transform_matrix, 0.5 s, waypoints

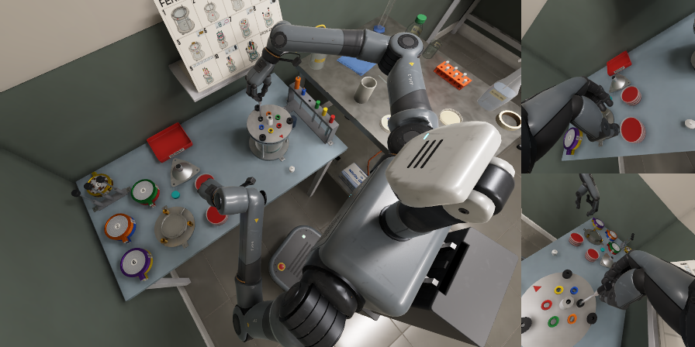R 600 -252 322, 1 0 -100, 26 96 1, 9, tips 17 33 123, 25 61 125, 6 56 124, -14 43 56. L 475 132 244, 1 1 -100, -100 -3 -1, 37, tips 17 -20 124, 26 -73 125, 6 -73 125, -13 -40 66. Base. Camera 180 229 1043, 27 -30 -92, -77 -64 -2
right matrix: -0.965 0.263 0.006 0.600 0.263 0.965 0.004 -0.252 -0.005 0.005 -1.000 0.322; gripper: 0.009; thumb: 0.017 0.033 0.123; index: 0.025 0.061 0.125; middle: 0.006 0.056 0.124; ring: -0.014 0.043 0.056
left matrix: 0.030 -1.000 0.006 0.475 -0.999 -0.030 0.013 0.132 -0.013 -0.007 -1.000 0.244; gripper: 0.037; thumb: 0.017 -0.020 0.124; index: 0.026 -0.073 0.125; middle: 0.006 -0.073 0.125; ring: -0.013 -0.040 0.066
base: 0.000 0.000 0.000

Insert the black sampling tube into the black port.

right matrix: -0.965 0.263 0.019 0.601 0.264 0.964 0.025 -0.256 -0.012 0.029 -1.000 0.253; gripper: 0.000; thumb: 0.019 0.047 0.119; index: 0.024 0.051 0.122; middle: 0.006 0.051 0.122; ring: -0.013 0.043 0.056
left matrix: 0.030 -1.000 0.006 0.475 -0.999 -0.030 0.013 0.131 -0.013 -0.007 -1.000 0.244; index: 0.026 -0.074 0.125; ring: -0.013 -0.040 0.067
